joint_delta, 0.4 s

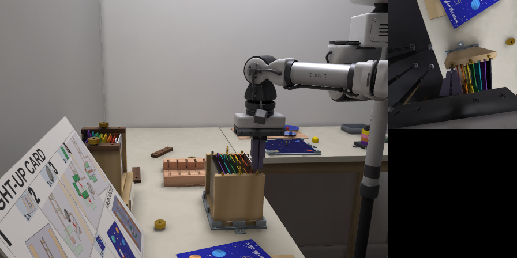R joints -112 95 84 139 82 90 47, 475 215 154, 0 0 -100, 96 28 0, 1. Torso joints 654. Base. Camera 455 1110 454, 19 -95 -24, -98 -19 1

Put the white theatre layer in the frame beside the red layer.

R501496512500511495499517 B500500500
